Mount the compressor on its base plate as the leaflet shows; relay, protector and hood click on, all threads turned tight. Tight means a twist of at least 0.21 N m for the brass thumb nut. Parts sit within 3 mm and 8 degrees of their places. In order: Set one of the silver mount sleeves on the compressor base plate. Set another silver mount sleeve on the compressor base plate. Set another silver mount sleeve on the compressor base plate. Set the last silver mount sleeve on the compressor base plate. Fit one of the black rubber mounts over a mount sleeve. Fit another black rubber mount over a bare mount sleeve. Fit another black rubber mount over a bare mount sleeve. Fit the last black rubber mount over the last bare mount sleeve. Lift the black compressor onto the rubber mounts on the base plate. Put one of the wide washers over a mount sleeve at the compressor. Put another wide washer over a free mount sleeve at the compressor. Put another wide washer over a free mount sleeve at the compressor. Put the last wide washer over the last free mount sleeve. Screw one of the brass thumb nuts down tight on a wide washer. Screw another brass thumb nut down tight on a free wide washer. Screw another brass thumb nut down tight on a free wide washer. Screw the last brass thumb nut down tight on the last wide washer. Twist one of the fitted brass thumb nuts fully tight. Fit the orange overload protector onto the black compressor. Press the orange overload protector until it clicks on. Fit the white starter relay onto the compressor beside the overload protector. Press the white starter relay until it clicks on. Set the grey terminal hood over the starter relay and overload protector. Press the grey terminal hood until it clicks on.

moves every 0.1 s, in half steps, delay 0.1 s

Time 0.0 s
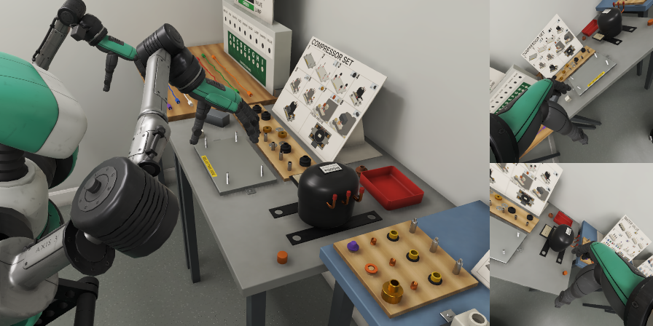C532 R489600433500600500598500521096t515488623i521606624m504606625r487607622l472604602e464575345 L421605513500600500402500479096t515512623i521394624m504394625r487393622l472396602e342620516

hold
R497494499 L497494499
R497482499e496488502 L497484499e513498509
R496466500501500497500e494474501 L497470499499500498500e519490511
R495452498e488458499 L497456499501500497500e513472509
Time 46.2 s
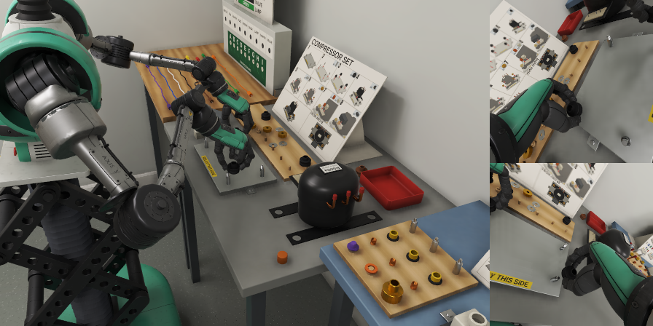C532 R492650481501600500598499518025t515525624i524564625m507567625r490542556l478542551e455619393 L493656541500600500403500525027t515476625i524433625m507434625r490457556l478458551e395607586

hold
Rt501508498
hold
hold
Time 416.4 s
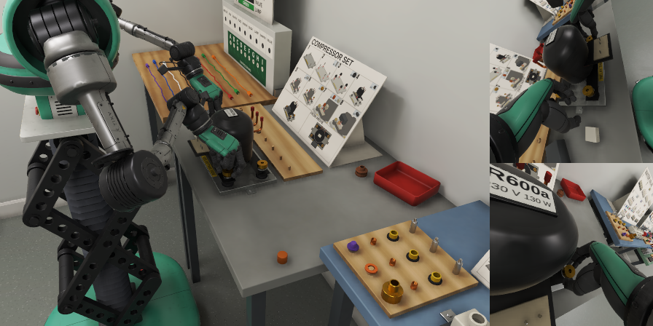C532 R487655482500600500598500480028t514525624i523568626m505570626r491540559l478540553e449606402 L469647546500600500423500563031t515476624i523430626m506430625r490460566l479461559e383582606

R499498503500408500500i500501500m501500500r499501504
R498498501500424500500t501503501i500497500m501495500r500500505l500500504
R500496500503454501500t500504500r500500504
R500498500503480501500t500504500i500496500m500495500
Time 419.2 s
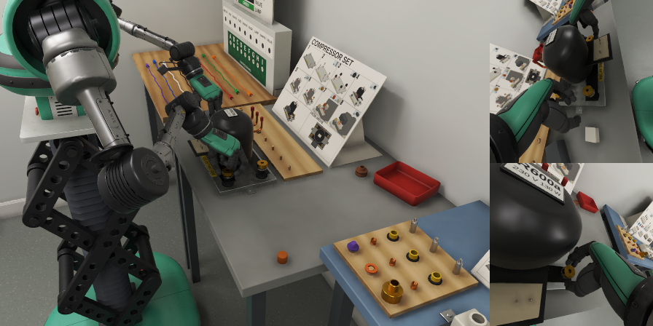C532 R488655482500600499600500503029t510525623i525566625m508571625r491540559l478540553e451603398 L469647546500600500423500563031t515476624i523430626m506430625r490460566l479461559e383582607

R497498499501424502500t505504501i499496500m499495500r500500507l501500506
R497498499502454499500m499494500
R498498501502478499500i499501501m499494500l500500505
Rt502501500i499500500m499499500
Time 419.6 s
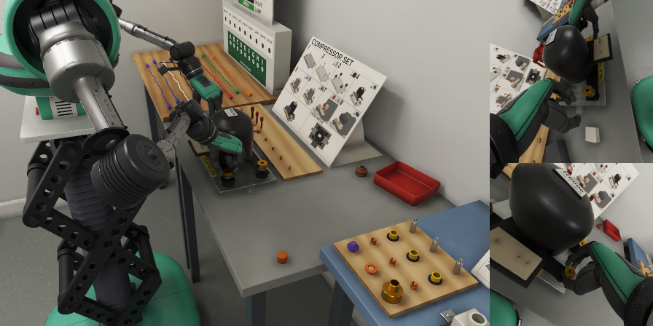C532 R488655482500600500589500545024t513527624i524565625m507567626r491540565l479539558e454591388 L469647546500600500422500563031t515476624i523430626m506430625r490460566l479461559e383582607

Rt502513496i499494498m499494497r499501499l500500499
Rt503524492i498487496m499488495r500500497l500500497
R498500501500520500500t502523492m500488495r500500497l501500497
R500498500500558500500m500488495r500500497e493546537
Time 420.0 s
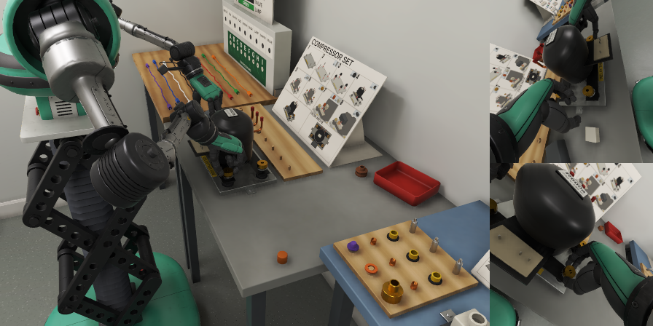C532 R488655482500600500589500546021t514529624i524564625m506566625r490540563l479539557e454590387 L469647546500600500422500563031t515476624i523430626m506430625r490460566l479461559e383582607

R502498499500588500500t503524492i498489497m500487495r500500497l501501498
R501498497500600500500t506526490i498487496m499484493l500501498
R502498495498602501500t510529489i497487496m499483493r500500497l500500498
R498498496498600501500t513531488i497485495l500500498e480566596
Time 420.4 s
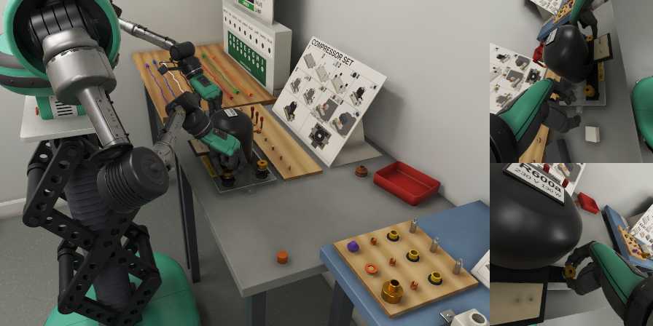C532 R488655483500600501599500487018t506531623i525563625m506565625r490540560l479540555e451603398 L469648546500600500422500563031t515476624i523430626m506430625r490460566l479461559e383582607

R497498499498578501500t515530488r500501497l500501498
R498498501498540501500i496483493l500501498
R498498501498512501500t519528488l500501498
Rt518527489i495481493m500490496r499501499
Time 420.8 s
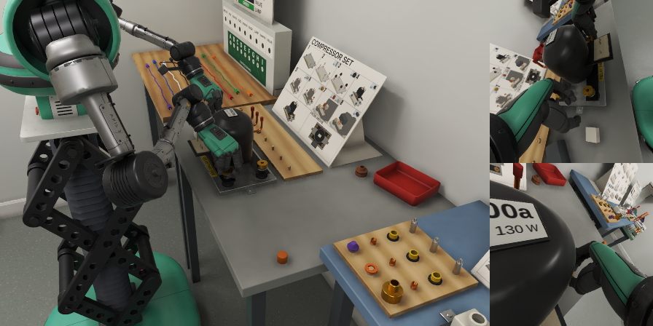C532 R487655481500600500584500446013t505534622i525564625m506560623r490541557l479541552e447612412 L470647546500600500423500563031t515476624i523430626m506430625r490460566l479461559e383582606

hold
R502496508500496500500t509514496i498490497m500496498
R502496508500490500500t499500500i501500500m499500500r501499500l500500501
R502498508502488499500t499499500i502500500m500501500
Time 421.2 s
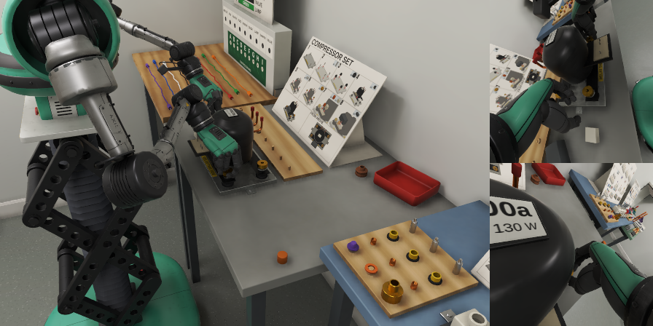C532 R487655481500600499584500446014t506534622i524565626m506561624r490542557l478541551e447612412 L469647545500600500423500563031t515476624i523430626m506430625r490460566l479461559e383582606

Rt500499500i501501500m500501500
R501498506501478502500t501499500i500501500m500502500
R501498506501444502500t502498500i500502500m500502500
R502498504500418500500t506493501i499504499m500506500r500499502l500500502
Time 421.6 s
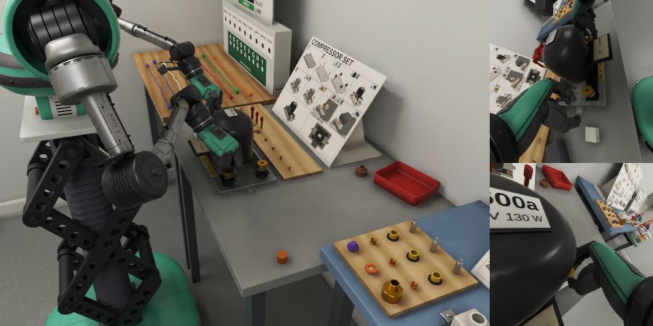C532 R487655482500600500590500457019t504531622i525568626m505564624r491541557l478541552e448611410 L469647546500600500422500563031t515476624i523430626m506430625r490460566l479461559e383582607

R499498503502408499500t510492501m501507500r499501505l501498505e525430413
R498498501501408502500t511492502i499501500m501506501r499500505
R498500501501408502500t506497501m501501501l500500503
R498500501502426499500t502504501i499496500m500497501r500500505l500499503
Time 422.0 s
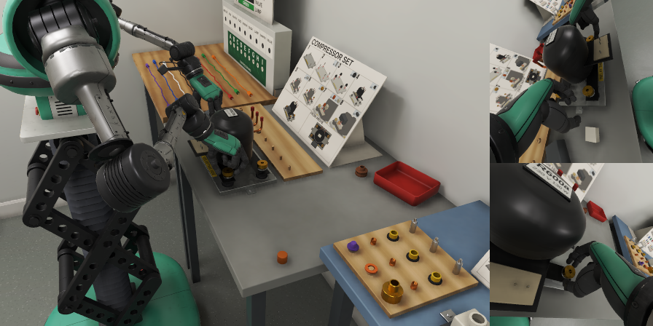C532 R488655482500600499598501520033t515523624i524571625m506572625r490540562l479540557e452599395 L469647546500600500422500563031t515476624i523430626m506430625r490460566l479461559e383582607

R499498498502456499500i500494500m500495500r500500504
R499498498500480500500t500505500i500494500m500495500
Rt500505500i500495500m500495500
Rt500505500i500499500m500500499
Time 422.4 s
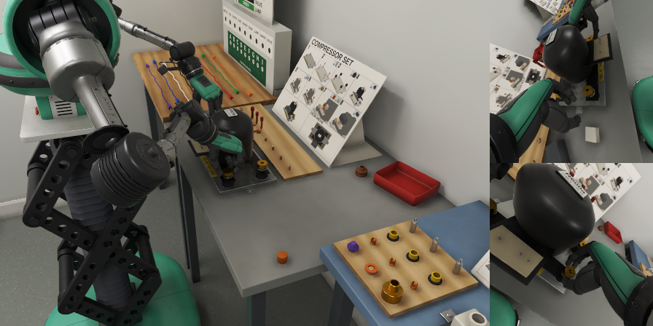C532 R488655482500600499588500547024t515527625i524565626m506568626r490540566l479539559e454590387 L469647546500600500422500563031t515476624i523430626m506430625r490460566l479461559e383582607

Rt500505499i499496499m500496499
R499500498501522502500t501517494i498490497m500490496r500500498l500501498
R500500500501560502500t503528488i497483494m499484493r500500497l501500497
R502500499500588500500t504531486i497482493m499482492l501501497e486574562
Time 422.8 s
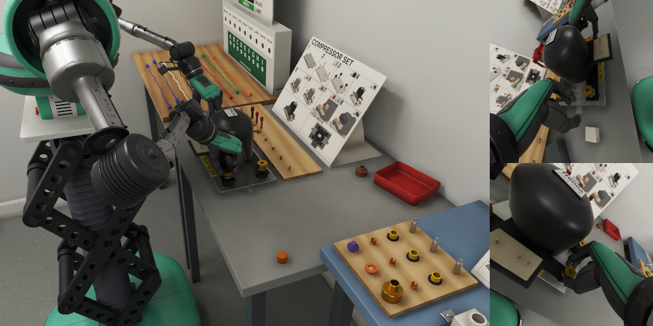C532 R487655482499600500593501538021t514530624i524564626m507568626r490540565l478539558e454591388 L469647546500600500422500563031t515476624i523430626m506430625r490460566l479461559e383582607

R501500497499598498500r500500497l501501497
R502498495497600499500t510530488r500500497
R503498492498602501500t514530488i497486495l500500498
R500498491498582501500t517530488m499481492r500500497l500500498e484546578
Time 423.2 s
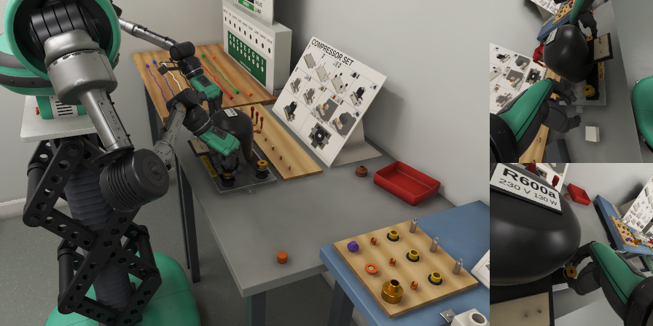C532 R488655483500600500596500471018t505531623i525562625m506566625r490540561l479540555e450607403 L469648546500600500422500563031t515476624i523430626m506430625r490460566l479461559e382582607

R496498497498542501500t519531487m499484493l500500498
Ri495483493m499486494r500501497l500501498
Rt520530488i494482493l500501498
R500498500t521529487i494481492
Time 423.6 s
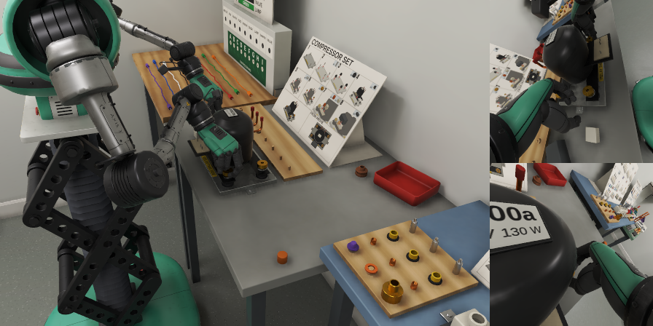C532 R487655482500600500584500446016t505533622i526564625m505564624r490541558l479541552e447612412 L470647546500600500423500563031t515476624i523430626m506430625r490460566l479461559e383582606

R500498500500500500500t512515496i497490497m500493498
R500498500500494500500t500501500i501499500m501500500r500499501l500499501
R500498500500492500500t500499500i501500500m501501500
Ri500501500m500502500r500500501
